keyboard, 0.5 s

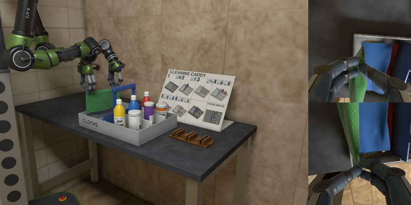R -345 305 1339, 7 100 -6, 78 -9 -62, 0, tips 0 -5 142, 12 8 145, -12 7 145. L -223 313 1501, 2 100 -2, 78 -3 -62, 0, tips 0 7 143, 12 -9 145, -12 -7 145. Base. Camera 489, 0 26 96, 100 0 0

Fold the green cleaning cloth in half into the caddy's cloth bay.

R> d10 f38 s8 k1 l1 L> d10 f39 s8 k1 l1
